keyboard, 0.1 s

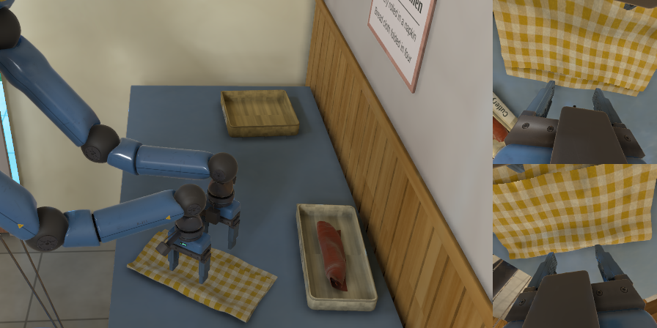R -74 1125 1149, 0 100 1, 88 1 -47, 75. L -6 1125 1277, -1 100 -2, -88 0 47, 75. Base. Camera 1201, 4 57 82, 100 -6 0

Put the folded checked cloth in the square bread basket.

R> f17 w2 q1 L> a3 f17 s1 k1 q1 j1
